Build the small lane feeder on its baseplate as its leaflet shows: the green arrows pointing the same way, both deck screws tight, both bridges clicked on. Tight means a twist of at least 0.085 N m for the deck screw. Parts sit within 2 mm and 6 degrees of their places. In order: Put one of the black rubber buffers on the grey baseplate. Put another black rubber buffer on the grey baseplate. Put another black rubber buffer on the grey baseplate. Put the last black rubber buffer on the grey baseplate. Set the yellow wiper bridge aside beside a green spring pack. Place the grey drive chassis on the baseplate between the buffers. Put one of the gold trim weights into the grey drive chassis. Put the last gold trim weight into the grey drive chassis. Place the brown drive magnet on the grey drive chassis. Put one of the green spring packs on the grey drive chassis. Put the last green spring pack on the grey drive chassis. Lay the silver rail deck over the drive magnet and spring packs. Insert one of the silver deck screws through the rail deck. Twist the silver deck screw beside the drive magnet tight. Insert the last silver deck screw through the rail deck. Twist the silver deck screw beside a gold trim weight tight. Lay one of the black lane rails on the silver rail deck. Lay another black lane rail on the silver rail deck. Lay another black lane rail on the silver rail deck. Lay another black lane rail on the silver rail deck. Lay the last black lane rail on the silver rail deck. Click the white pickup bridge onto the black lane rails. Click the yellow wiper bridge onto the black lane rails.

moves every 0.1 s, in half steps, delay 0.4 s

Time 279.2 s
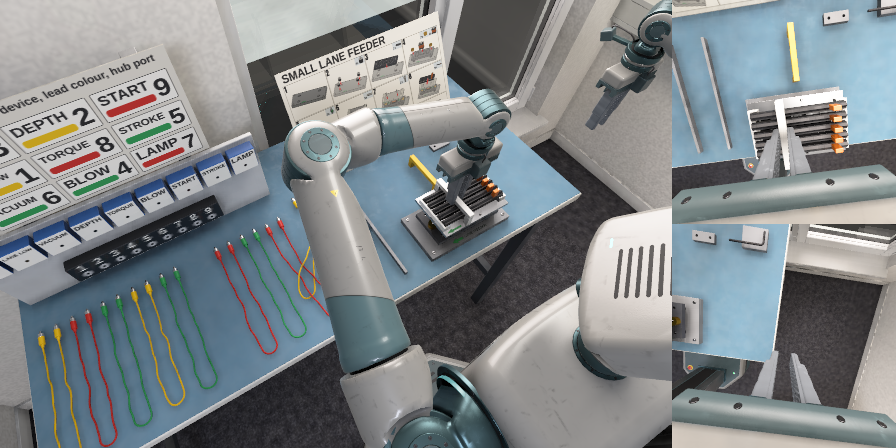C559 R656688436500600500587500549022e711644375 L563699388500600500587500550013e486620352

hold
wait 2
L498496496
L498498496500500500510
L498500496500500500509
hold
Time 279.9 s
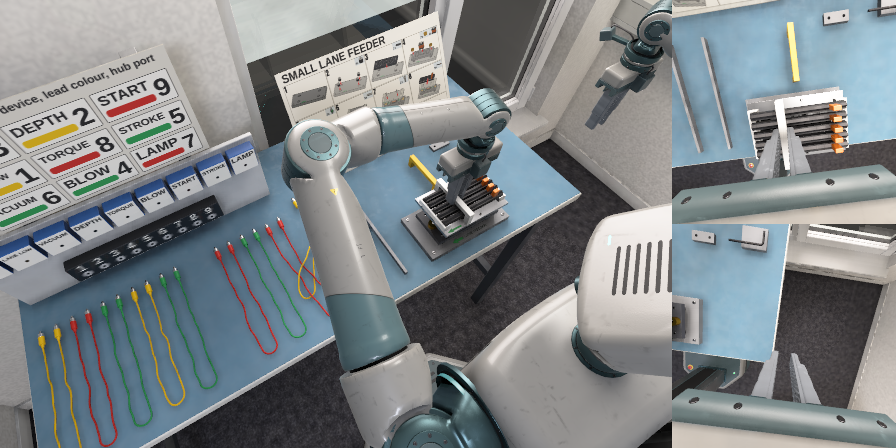C559 R656688436500600499587500549022e711644375 L563699388500600500587500550013e486620352

L499502497
hold
hold
L499498497
hold
hold
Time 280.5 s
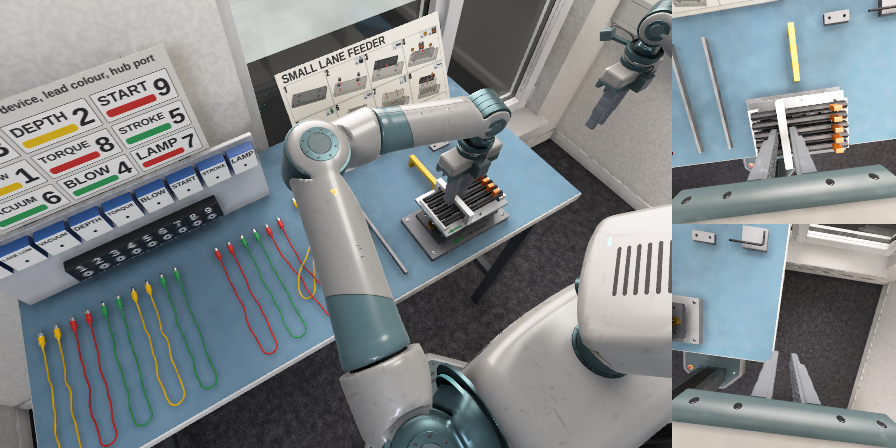C559 R656688436500600499587500549022e711644375 L563699388500600500587500550022e486620352

R482500495500500500508 L499482497
R458502495 L498460496
R423504491 L491430492
R393508489e461468546 L476410485
R371510487e448460560 L453414470
R361510488e437454567 L426432456
R357510488 L403460441
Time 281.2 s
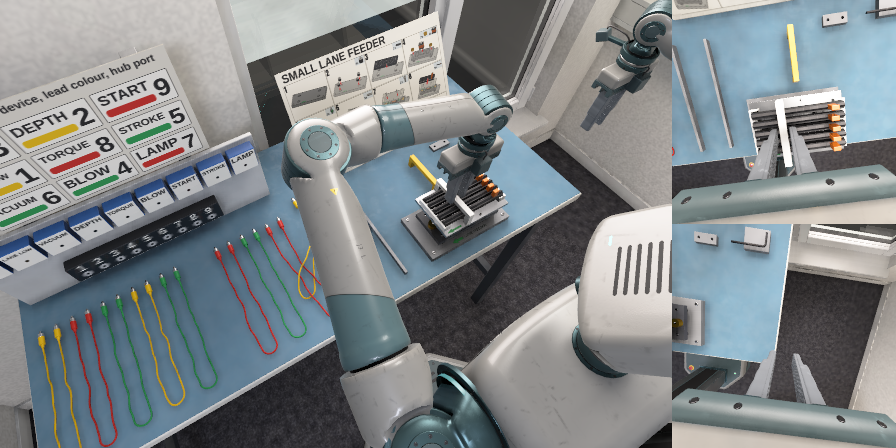C559 R653689436500600499587500549030e710644376 L563696388500600500587500550022e486619352

R355512486 L388484434e393490442
R355512486 L381498430e387498436
R355512486 L379506429e386504430
R355514486 L379508426e387510424
R355514486 L379510426e389514418
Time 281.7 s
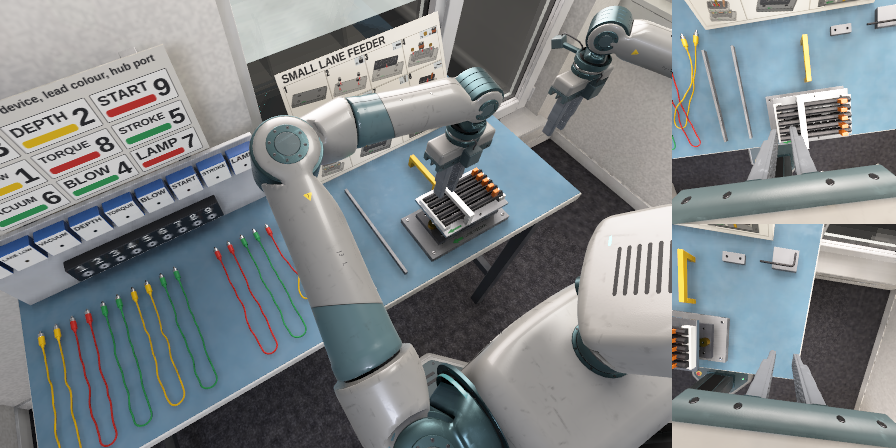C559 R628691434501600499587500549030e700636387 L551683381500600501587500550022e477611345

R355512486 L377510425e393518411
R355512486 L376510427e396522406
R355512486 L376510427e399524398
R355512486 L379510426e405524393
R358514486 L379510426e409526386
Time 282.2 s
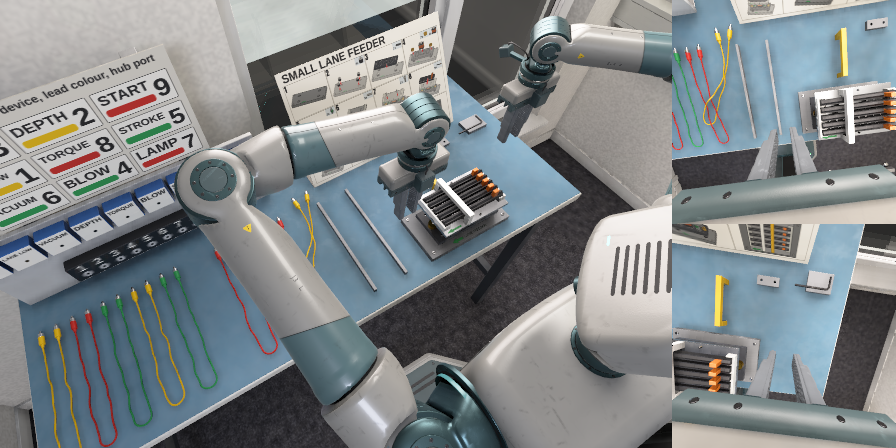C559 R600694432501600499587500549030e681628401 L528684368500600501587499550022e454611331

R359520487 L381510427e415526380
R371542487 L386508430
R389564489 L396508437
R423584491 L418506450
R454588495 L442504464
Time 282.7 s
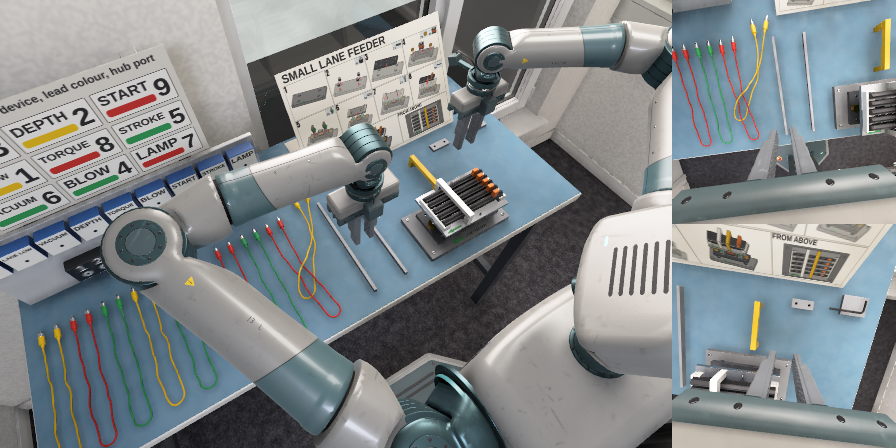C559 R572697430501600499587500549030e657624412 L504687355500600501587499550022e434615310

R479572496 L469502478
R494548498
R498526499
R501512498502500501500 L499498497
hold
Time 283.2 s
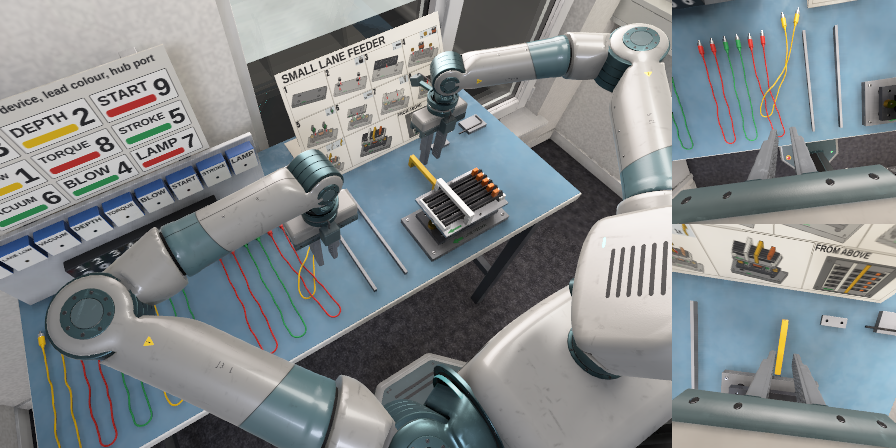C559 R554710428501600499587500549030e638628417 L486688344500600501587499550022e422620290

hold
hold
hold
hold
hold
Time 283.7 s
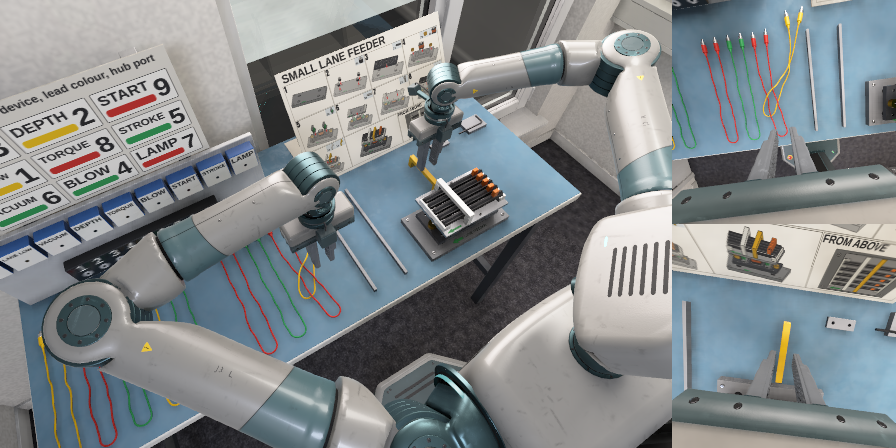C559 R554715428500600500587500549030e637631418 L485688344500600500587500550022e421621288

L503498499
hold
hold
R498514499
R495528497
R495540497
R497538498
R498528499502500501500
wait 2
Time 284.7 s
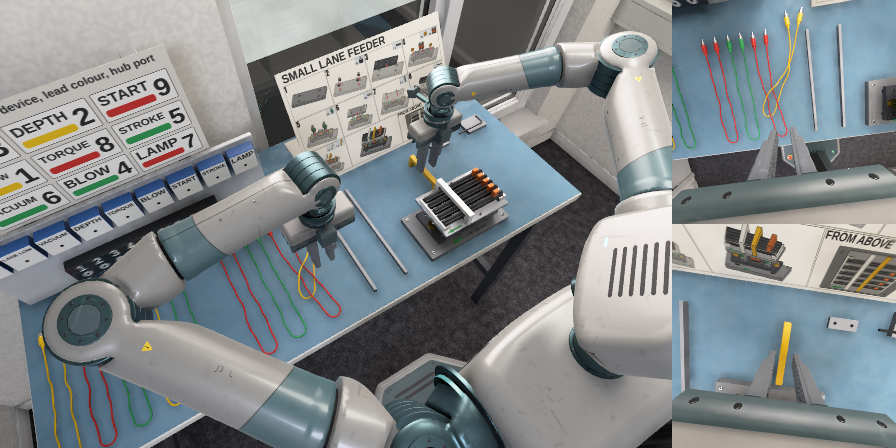C559 R553718428500600500587500549030e636632418 L485688344500600500587500550022e421621288

R501500498500500500470
hold
hold
hold
hold
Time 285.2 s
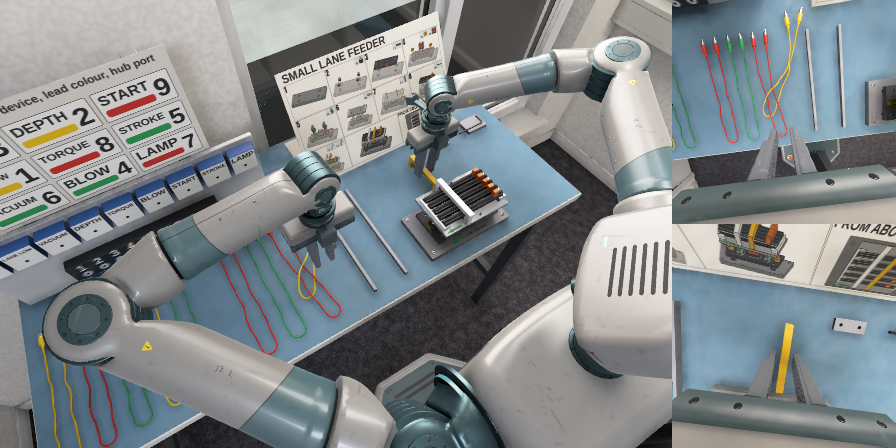C559 R553723428500600500587500549029e635635419 L485688344500600500587500550022e421621288

hold
R501480498e498488499
R501458498e502474497
R501420498e504456493
R503390495e506444490
R508368484
R516364470500500500500 L501498498
R530374445
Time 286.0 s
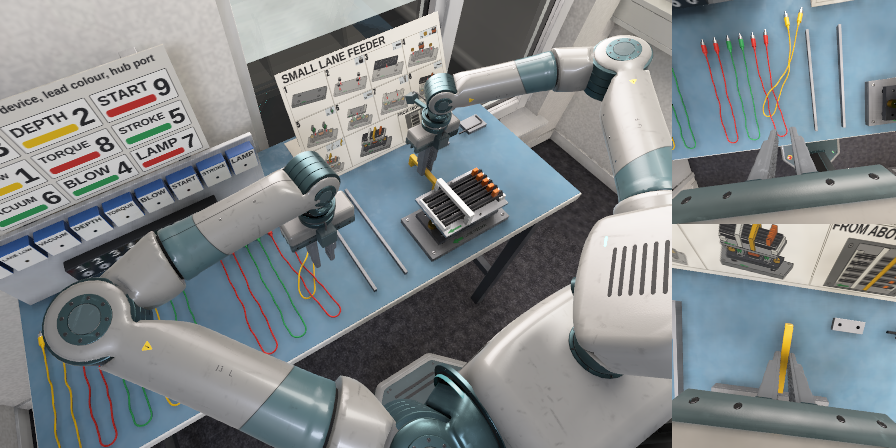C559 R553721428500600500587500549013e635634419 L485688344500600500587500550022e421621288

R542390422
R555416402
R563438389e557464477
R567458379e557470477
R567472379e553472476
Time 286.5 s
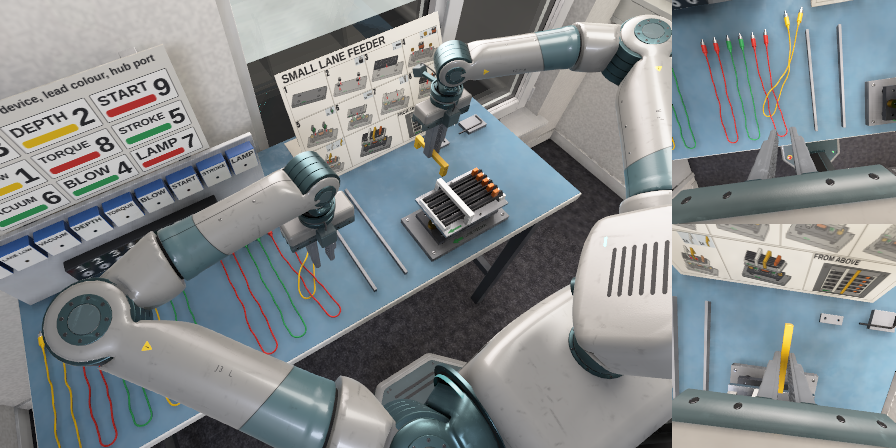C559 R555698425499600500587500549013e640622416 L485688344500600500587500550022e421621288

R558498393e543490484
R547524414
R531548444
R516560467
R508550484
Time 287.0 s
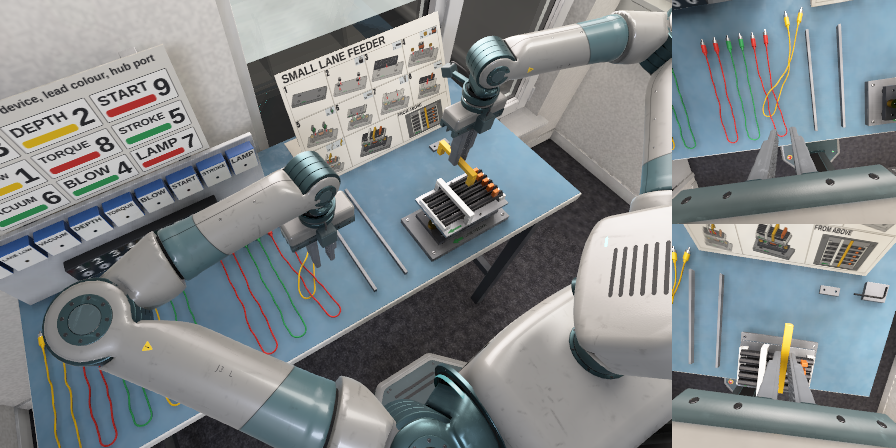C559 R566685405499600501587500549013e651614411 L485688344500600500587500550022e421621288

R503532492
hold
R502506497
hold
R501500498
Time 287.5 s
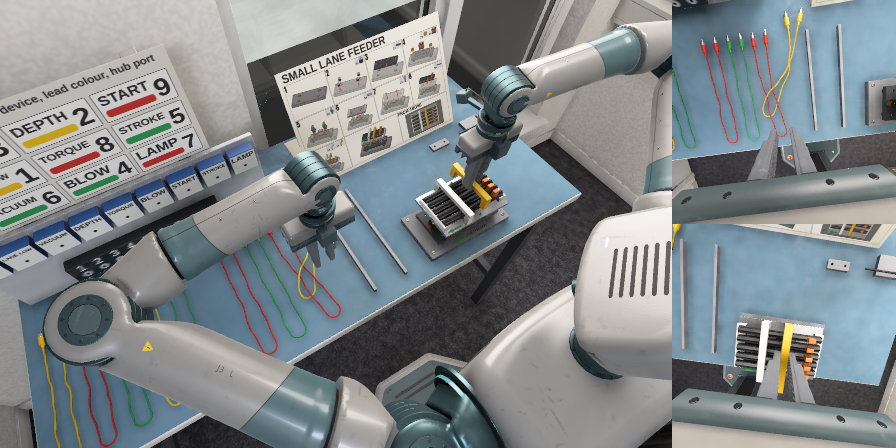C559 R572693394500600500587500549013e655617411 L485688344500600500587500550022e421621288

hold
hold
R499504497
R499510497500498500500
R500514496
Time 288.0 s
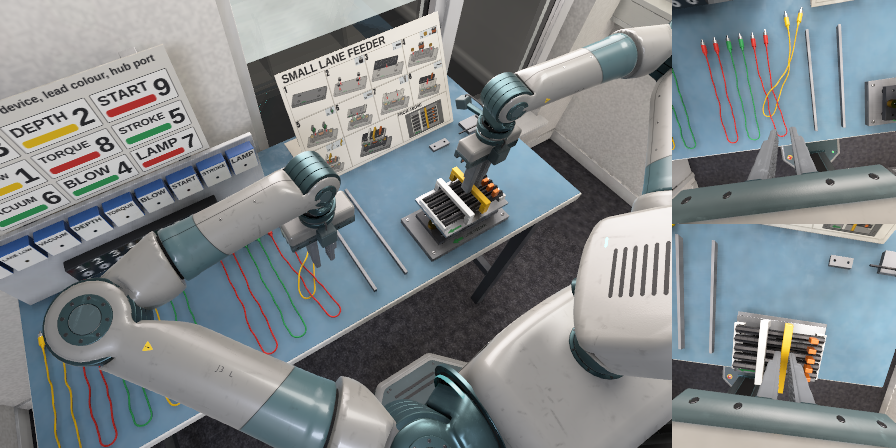C559 R572695393500600500587500549013e655619411 L485688344500600500587500550022e421621288

R499516497
R501516498
R501514498
hold
R501504498
hold
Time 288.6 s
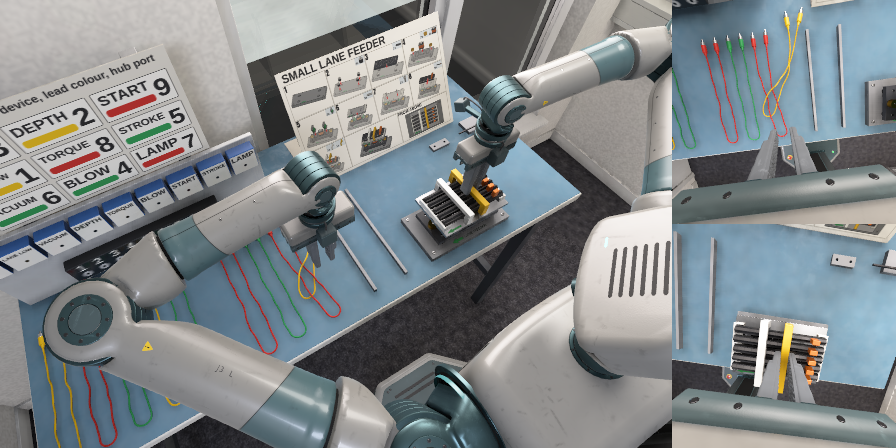C559 R572697393500600500587500549013e654620412 L485688344500600500587500550022e421621288

hold
hold
R501506498
R501512498
R501516498
R501520498
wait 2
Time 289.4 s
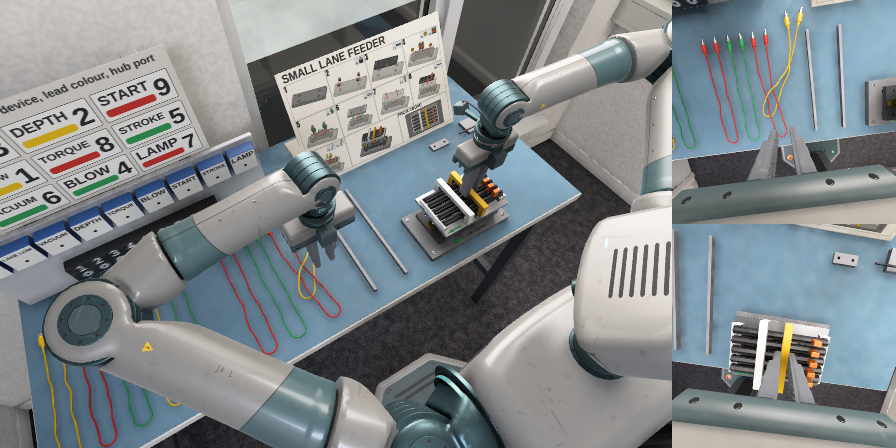C559 R572699393500600500587500549013e654621412 L485688344500600500587500550022e421621288

R501510498
R501502498
R501498498e498494499
R501494498
hold
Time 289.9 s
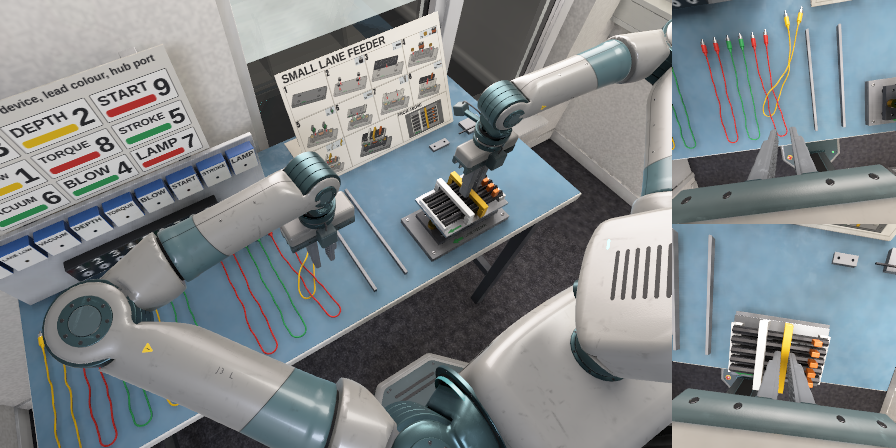C559 R572699393500600500587500550013e654621412 L485688344500600500587500550022e421621288

hold
hold
hold
hold
R501496498
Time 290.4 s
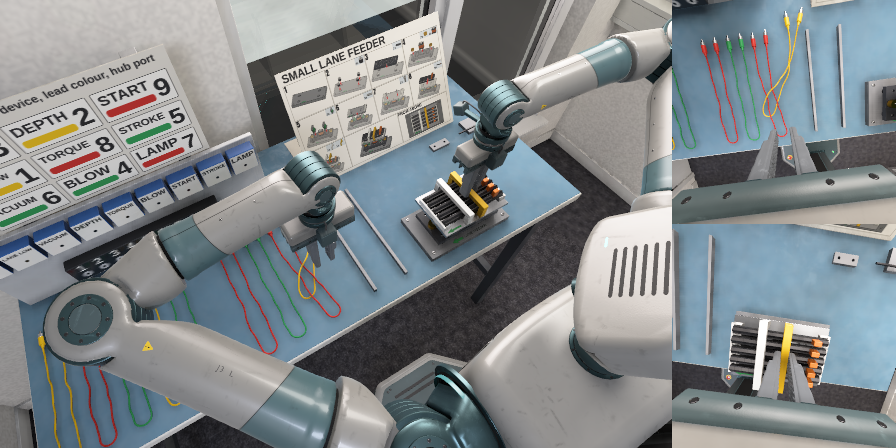C559 R572699393500600500587500550013e654620412 L485688344500600500587500550022e421621288

R501498498500500500510
R501500498500500500509
hold
hold
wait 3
R501480498
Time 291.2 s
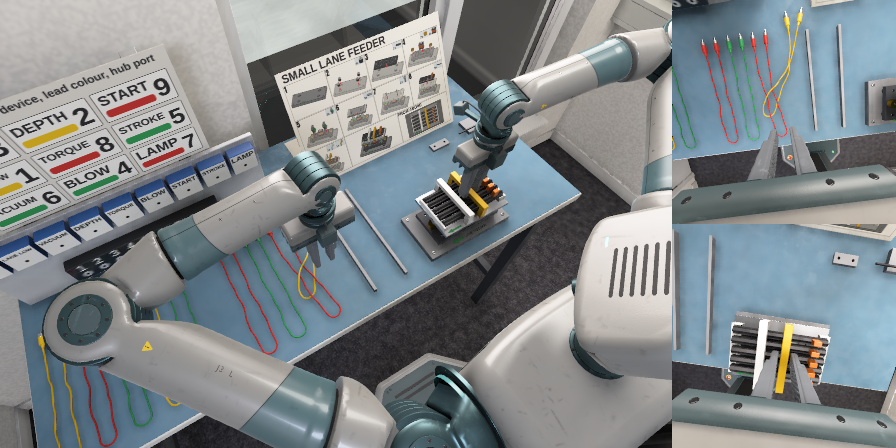C559 R572699393500600500587500550022e654620412 L485688344500600500587500550022e421621288

R503456499
R510422504
R521394508
R529380514e537454471
R535382515e536454469
R530406512
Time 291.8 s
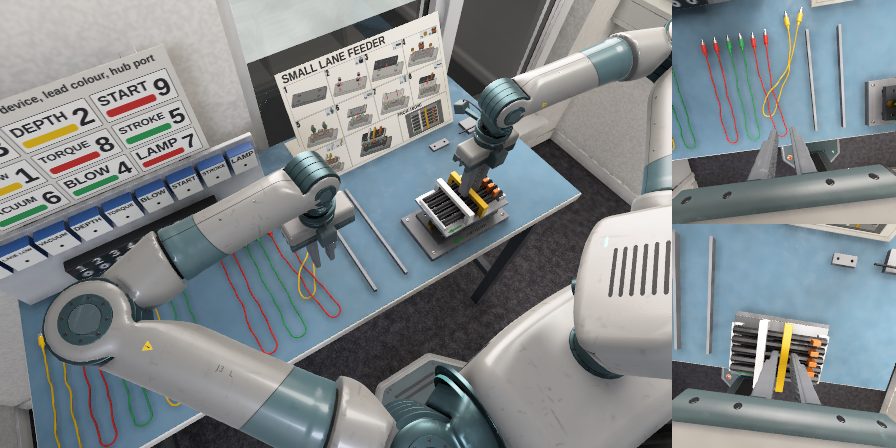C559 R572697393500600500587500550022e654619412 L485688344500600500587500550022e421621288

R522432509
R513460506
hold
hold
hold
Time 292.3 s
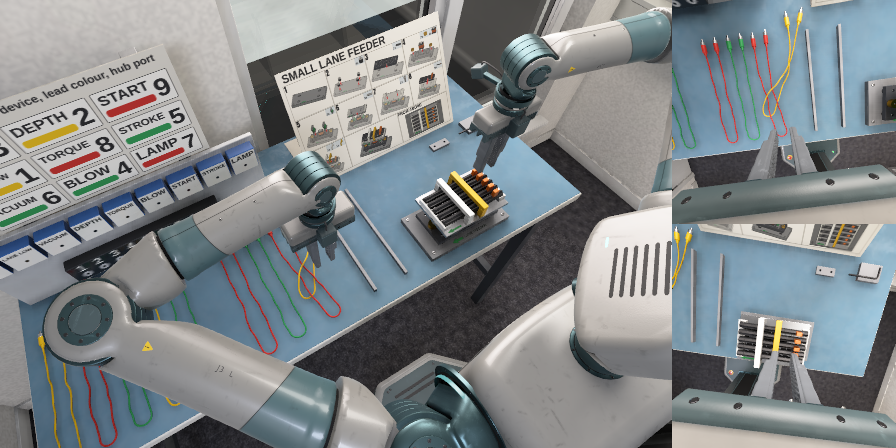C559 R577677396499600500587501550022e662611406 L485688344500600500587500550022e421621288

hold
hold
hold
hold
hold
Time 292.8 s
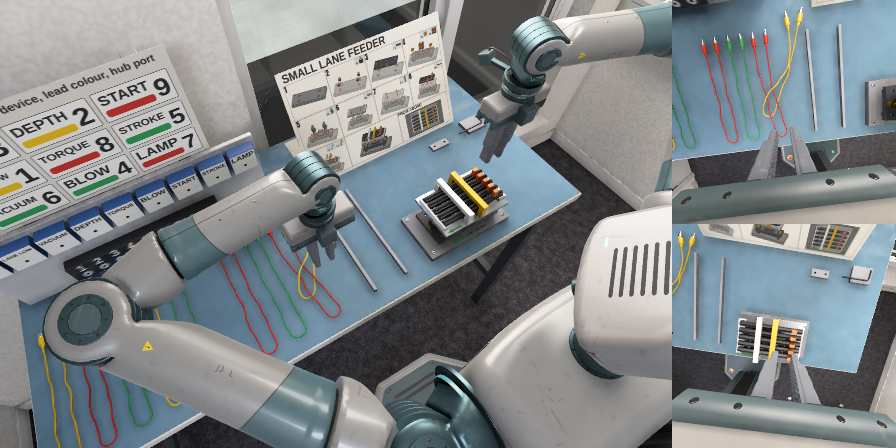C559 R578672397500600500587501550022e663610405 L485688344500600500587500550022e421621288

hold
hold
hold
hold
hold
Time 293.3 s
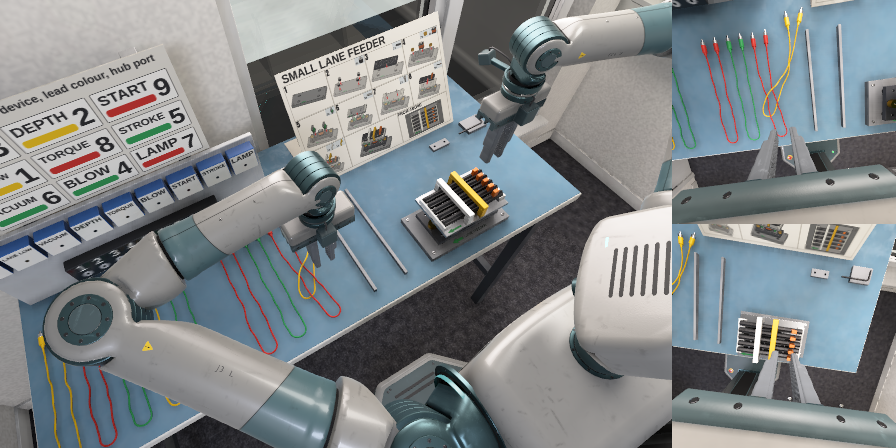C559 R578672397500600500587500550022e663610405 L485688344500600500587500550022e421621288

hold
hold
hold
hold
hold
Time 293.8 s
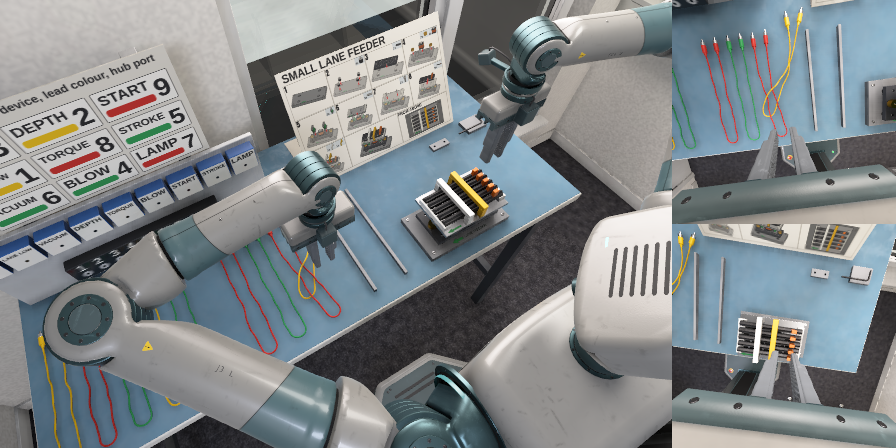C559 R578672397500600500587500550022e663610405 L485688344500600500587500550022e421621288

done
